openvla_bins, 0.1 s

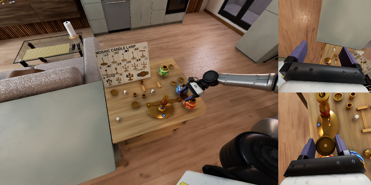R 288 18 671, -68 56 48, -29 -80 52, 57. L -405 233 213, 0 54 84, -35 -79 51, 94. Base. Camera 750, 0 -54 -84

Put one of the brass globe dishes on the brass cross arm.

125 130 129 128 128 128 128 128 128 128 128 128 128 255 128 128 128
